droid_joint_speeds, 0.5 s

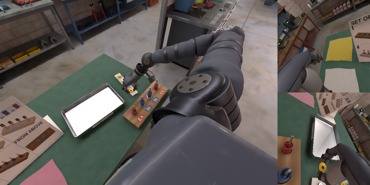R joints 46 87 -76 113 104 -33 -49, 396 -339 113, 1 -1 -100, 54 84 0, 22, tips 14 28 124, 24 63 125, 6 66 125, -10 43 56, -22 42 51. L joints 76 112 -68 119 73 -68 47, 370 560 341, 0 0 -100, -82 -57 0, 96, tips 15 12 123, 21 -106 124, 4 -106 125, -13 -107 122, -28 -104 102. Torso joints 824. Base. Head -50 55. Camera 97 -55 674, 37 -44 -82, -77 -64 0

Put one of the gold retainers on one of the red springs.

[0.04, 0.17, 0.06, 0.46, -0.31, -0.02, 0.42, 0.93, 0.000, 0.000, 0.000, 0.000, 0.000, 0.000, 0.000, 0.000, 0.000, 0.000, 0.000, 0.000, 0.000, 0.000, 0.000, 0.00, 0.00, 0.00, 0.00, 0.00, 0.00, 0.00, 0.00, 0.000, 0.000, 0.000, 0.000, 0.000, 0.000, 0.000, 0.000, 0.000, 0.000, 0.000, 0.000, 0.000, 0.000, 0.000, 0.000, 0.000, 0.000, 0.000, 0.00, 0.00]
